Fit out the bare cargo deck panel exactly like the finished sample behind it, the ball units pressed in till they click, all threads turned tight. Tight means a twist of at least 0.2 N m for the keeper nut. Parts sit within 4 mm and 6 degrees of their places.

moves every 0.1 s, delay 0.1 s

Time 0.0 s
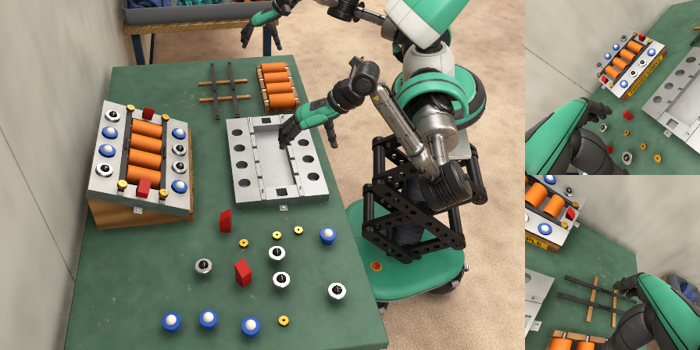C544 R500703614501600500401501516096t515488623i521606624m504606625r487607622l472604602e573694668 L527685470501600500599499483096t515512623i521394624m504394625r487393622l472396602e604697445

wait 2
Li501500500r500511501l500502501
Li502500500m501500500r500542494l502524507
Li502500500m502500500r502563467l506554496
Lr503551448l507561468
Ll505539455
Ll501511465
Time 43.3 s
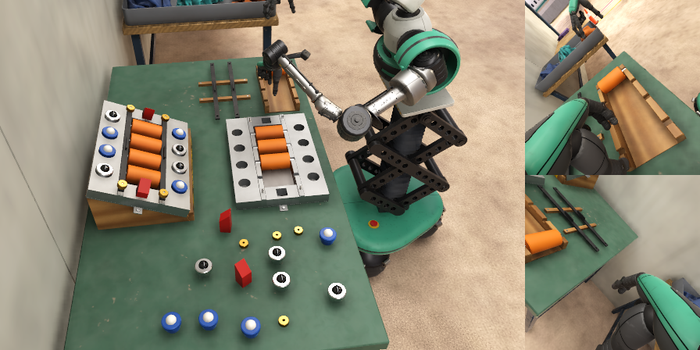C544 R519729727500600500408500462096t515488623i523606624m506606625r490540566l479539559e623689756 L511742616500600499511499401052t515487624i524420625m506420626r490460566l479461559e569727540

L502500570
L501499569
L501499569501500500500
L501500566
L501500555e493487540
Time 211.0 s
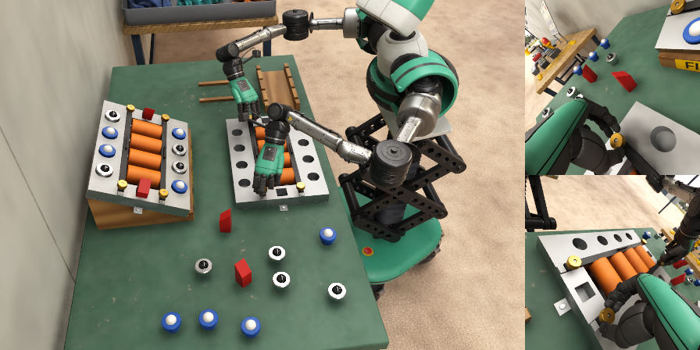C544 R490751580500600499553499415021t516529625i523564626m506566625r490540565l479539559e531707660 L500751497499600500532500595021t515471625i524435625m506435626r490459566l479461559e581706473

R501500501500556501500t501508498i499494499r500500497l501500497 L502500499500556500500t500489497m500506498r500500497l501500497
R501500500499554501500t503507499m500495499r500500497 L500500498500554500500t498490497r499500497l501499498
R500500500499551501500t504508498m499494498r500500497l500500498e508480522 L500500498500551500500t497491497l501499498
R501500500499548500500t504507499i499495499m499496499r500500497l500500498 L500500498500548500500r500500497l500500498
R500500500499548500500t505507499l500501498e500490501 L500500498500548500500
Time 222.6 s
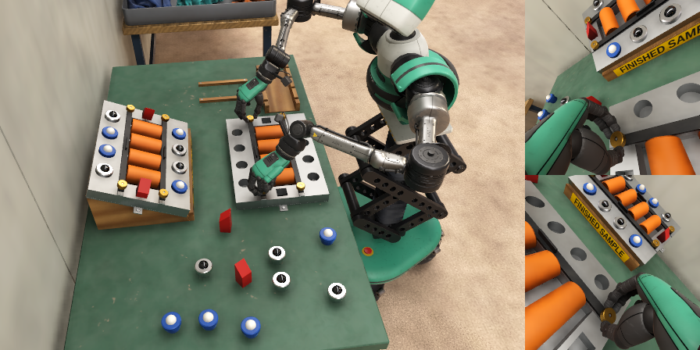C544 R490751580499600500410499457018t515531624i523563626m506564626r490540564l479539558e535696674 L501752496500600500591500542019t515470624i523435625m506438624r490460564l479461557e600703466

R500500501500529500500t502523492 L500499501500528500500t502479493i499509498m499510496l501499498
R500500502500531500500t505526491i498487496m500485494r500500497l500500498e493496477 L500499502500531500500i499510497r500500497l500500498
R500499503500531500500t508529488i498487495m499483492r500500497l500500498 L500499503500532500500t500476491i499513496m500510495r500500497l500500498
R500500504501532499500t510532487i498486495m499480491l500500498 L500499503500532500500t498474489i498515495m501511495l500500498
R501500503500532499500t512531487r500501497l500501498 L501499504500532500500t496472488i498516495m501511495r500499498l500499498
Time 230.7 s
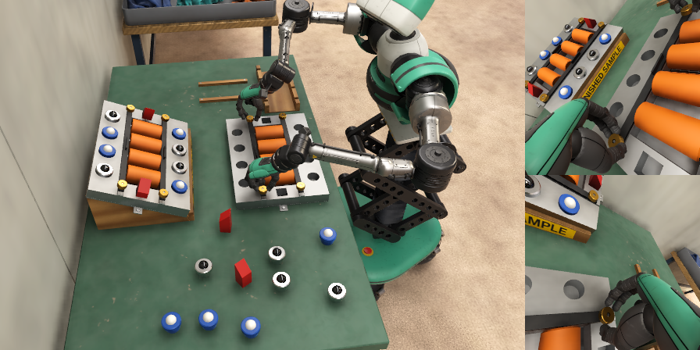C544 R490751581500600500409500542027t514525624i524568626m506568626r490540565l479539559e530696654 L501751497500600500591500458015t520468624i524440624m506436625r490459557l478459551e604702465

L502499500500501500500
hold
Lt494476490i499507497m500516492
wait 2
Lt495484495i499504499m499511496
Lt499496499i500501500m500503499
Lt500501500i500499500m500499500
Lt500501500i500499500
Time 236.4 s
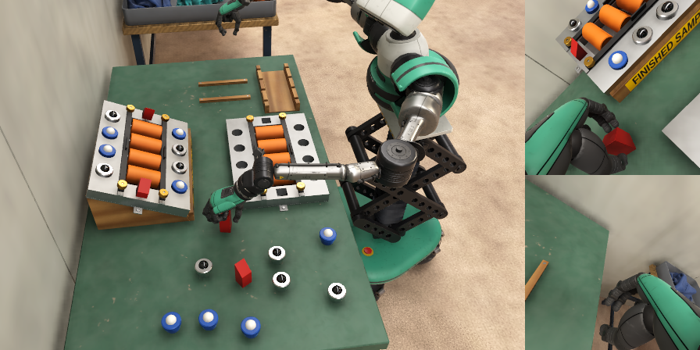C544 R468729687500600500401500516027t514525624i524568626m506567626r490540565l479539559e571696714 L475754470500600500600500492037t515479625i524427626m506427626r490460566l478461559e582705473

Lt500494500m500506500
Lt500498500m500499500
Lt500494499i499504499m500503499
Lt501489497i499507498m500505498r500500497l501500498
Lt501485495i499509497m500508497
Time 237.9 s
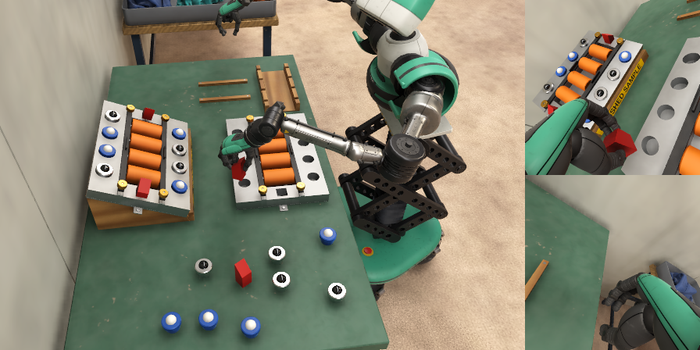C544 R468730687500600500401500516027t514525624i524568626m506567626r490540565l479539559e571696714 L484734505500600499590500456025t515475624i523435626m506435626r490459558l478459553e585699471

L518500570501530500500
L518500570501530500500r500499499
L518500570501530499500e476501515
L519500570500529499500e473500518
L519500569500529500500e470501522
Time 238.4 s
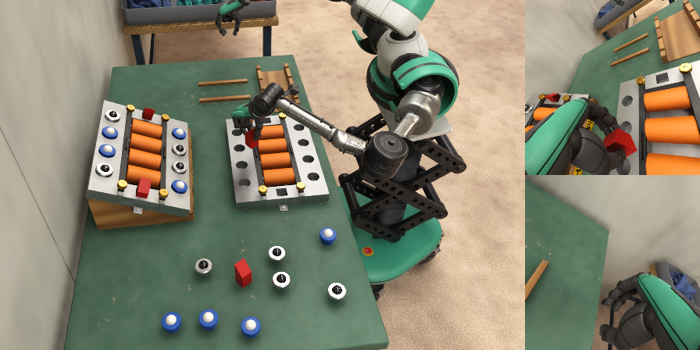C544 R468729687500600500401500516027t514525624i524568626m506567626r490540565l479539559e571695714 L493734541500600500556500417025t515475624i523435626m506435626r490458556l478458551e576701476

L519502569500528500500e468504526
L518504569501526500500e468504530
L518509567501522500500e470505532
L515515556500515500500e477506527
L510520539500507500500
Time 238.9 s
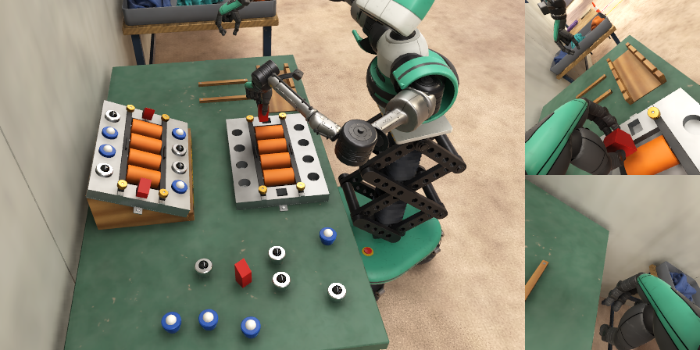C544 R468729687500600500401500516027t514525624i524568626m506567626r490540565l479539559e571695714 L502736575500600500515500401025t515475624i523435626m506435626r490457556l478458551e560702489

L505518521
L502510508
L501502501
hold
hold
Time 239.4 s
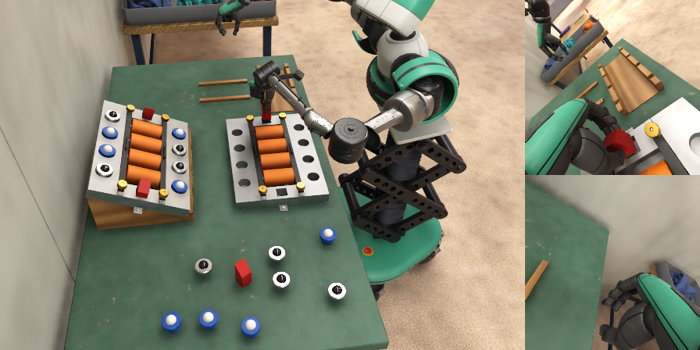C544 R468729687500600500401500516027t514525624i524568626m506567626r490540565l479539559e571695714 L504743583500600499512499401025t515475624i523435626m506435626r490457556l478458551e556705495

L500503500502499500500
L499507500503498499500
L500508500
L500506500
L501507500
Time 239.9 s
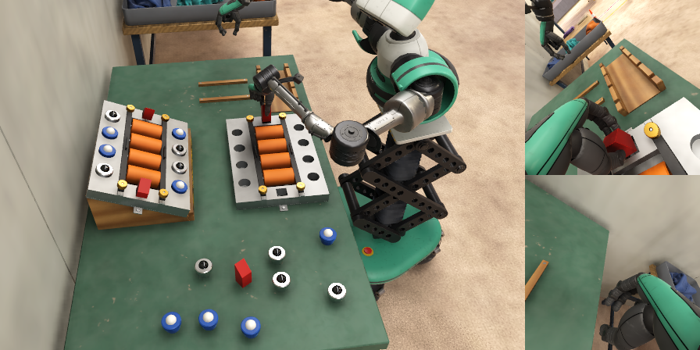C544 R468729687500600500401500516027t514525624i524568626m506567626r490540565l479539559e571695714 L504745583501600502514502401025t515475624i523435626m506435626r490457556l478458551e557707494

L500508500
L501510500
L500510500
L500510500
L500508500
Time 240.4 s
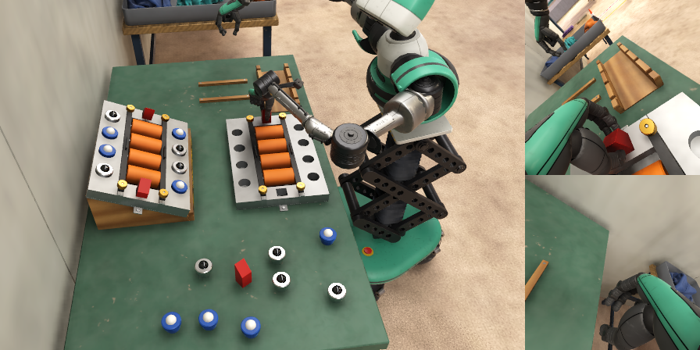C544 R468729687500600500401500516027t514525624i524568626m506567626r490540565l479539559e571695714 L504750583501600502514502401025t515475624i523435626m506435626r490457556l478458551e557709494

L501507500
L501505500
hold
L500500500t501485497m500507497r500499500
hold
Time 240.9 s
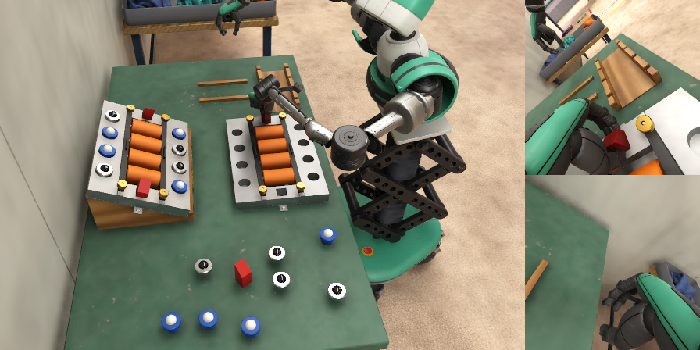C544 R468729687500600500401500516027t514525624i524568626m506567626r490540565l479539559e571695714 L504753583501600502514502401025t515475624i523435626m506435626r490457556l478458551e557711494

hold
L500500500t501488497i499506498m500505498
Lt500496499i500502499m500502499
Lt500501500i500499500m500499500
L500497500t500501500i500499500m500499500
L501486500t500502500i500498500m500498500
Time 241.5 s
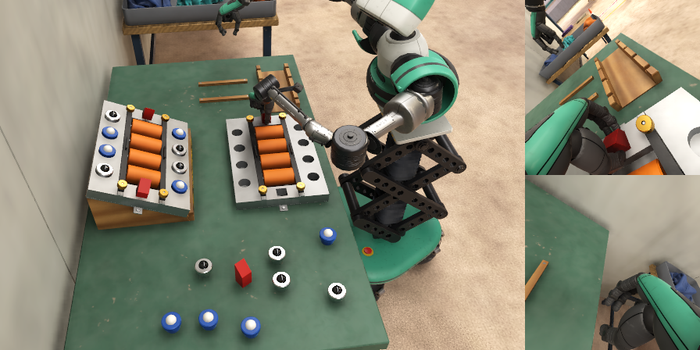C544 R468729687500600500401500516027t514525624i524568626m506567626r490540565l479539559e571695714 L504753584501600502514502401027t515476625i524434625m506434625r490457556l478458551e557711494

L501473498t500502500i500497500m500497500e499486498
L500466489t500505500i500493500m500494500r500501501l500501501e502483494
L498468477500498500500t500501500i500496500m500497500r500500503l500500503
L495476457500491500500t500504500i500494500m500494500r500501504l500501504
L494486439500482500500t500502500r500503505
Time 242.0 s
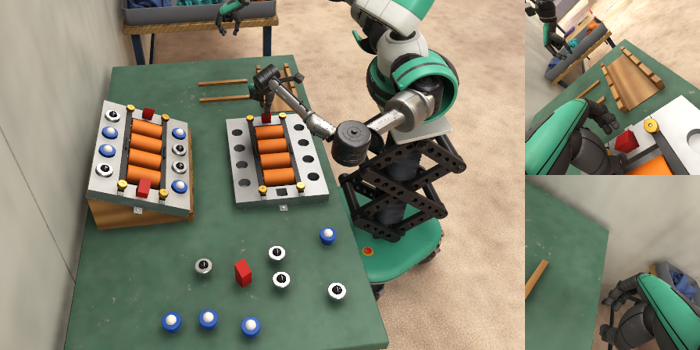C544 R468729687500600500401500516027t514525624i524568626m506567626r490540565l479539559e571695714 L504741579501600502515502401037t515480625i524428626m506428625r490457557l478459552e559705492

L493493429500475500500r500502506l501502505e541493462
L493496428500472499500l501502503e543492465
L493497429500471499500l501501503
L493500430500470499500r500500502
L493500430499468500500l500500501
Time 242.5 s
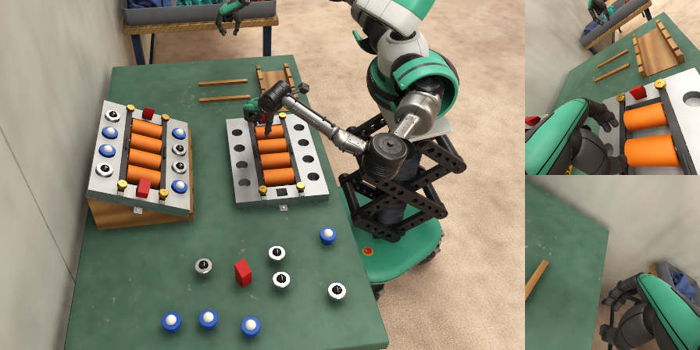C544 R468730687500600500401500516027t514525624i524568626m506567626r490540565l479539559e571695714 L500737546500600503553502415043t514482625i524424626m506424625r490460564l479461558e578702475

L493500429499467500500l500500501
L493499429500466500500
L493499429500466499500e528494491
L493500430500465499500
L492499430499465500500
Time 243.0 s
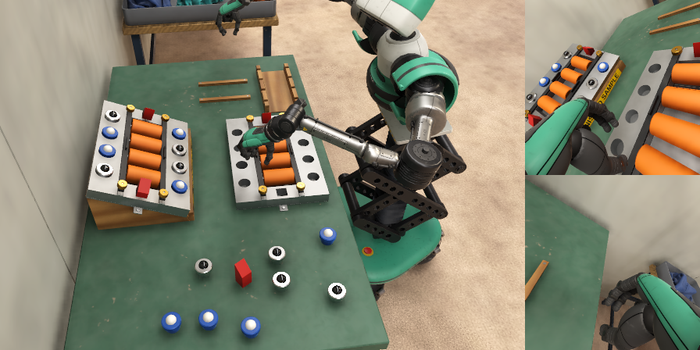C544 R468729687500600500401500516027t514525624i524568626m506567626r490540565l479539559e571695714 L496737510500600503591501459043t515482625i524424626m506424625r490460566l479461560e596701467

L493500429499465500500
L493499429499466500500
L492500430499467499500
L492500430499468499500
L492500430499471499500e489499503
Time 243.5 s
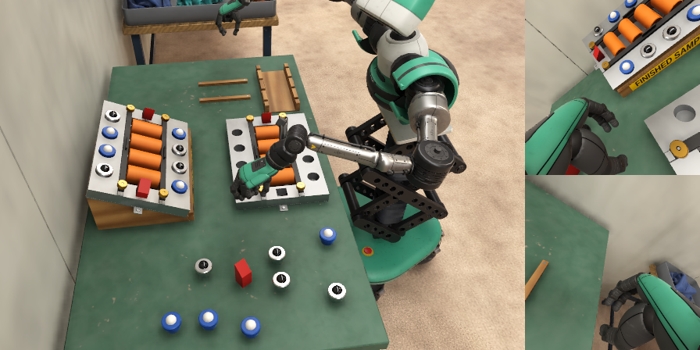C544 R468729687500600500401500516027t514525624i524568626m506567626r490540565l479539559e571695714 L493737473499600502598501518043t515482625i524424626m506424625r490460566l479461560e601700466

L492500430499473500500e485497504
L492500431499476500500e480498506
L493502434499478499500e475499508
L494501445499484499500
L494500459499490500500
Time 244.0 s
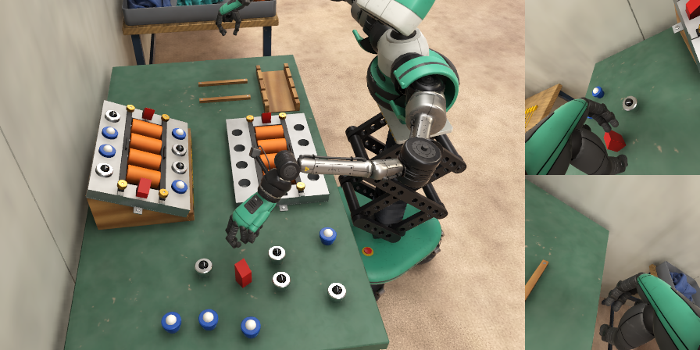C544 R468729687500600500401500516027t514525624i524568626m506567626r490540565l479539559e571695714 L489737438500600501580500560043t515482625i524424626m506424625r490460566l479461560e592699468

L496499478499495501500
hold
hold
hold
hold
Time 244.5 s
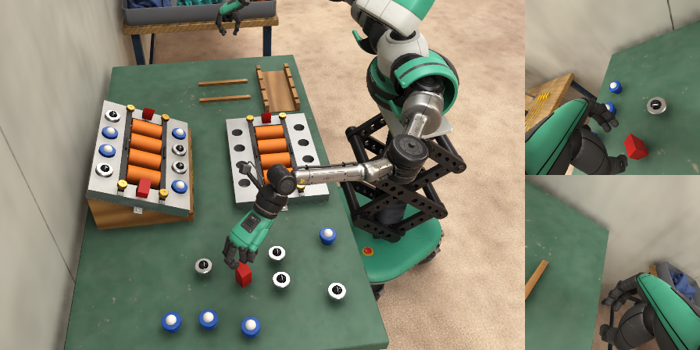C544 R468729687500600500401500516027t514525624i524568626m506567626r490540565l479539559e571695714 L488737427499600500573501568043t515482625i524424626m506424625r490460566l479461560e586699470

hold
L500512500500503499500
L499524500500506499500
L499533499500505499500
L499533500
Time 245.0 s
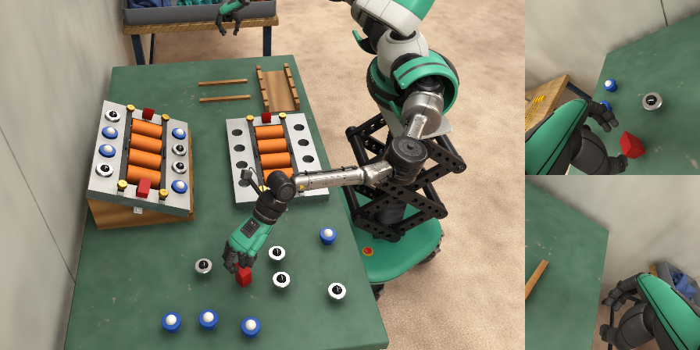C544 R468729687500600500401500516027t514525624i524568626m506567626r490540565l479539559e571695714 L488743427500600500577500564043t515482625i524424626m506424625r490460566l479461560e586701470

L500529500
L500521500
L501511500
hold
hold
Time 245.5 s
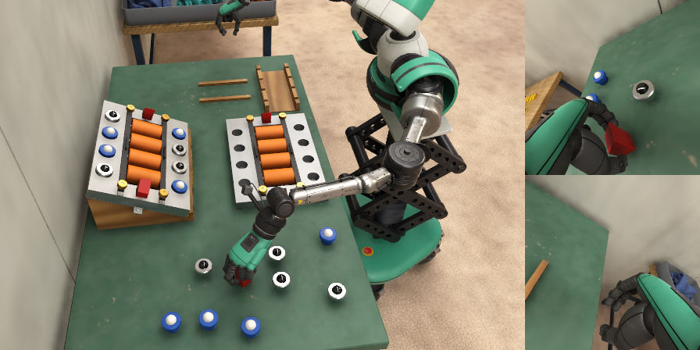C544 R468729687500600500401500516027t514525624i524568626m506567626r490540565l479539559e571695714 L488755427501600500577500564043t515482625i524424626m506424625r490460566l479461560e587704470

hold
Lt500493500i500506500m500506500
Lt500488500i500511500m500511500
Lt501495499i500503499m500502499
Lt500499500i500502500m500501500
Lt501496499i500503499m500502499
Lt501490498i499507499m500507499r500500498l500500498
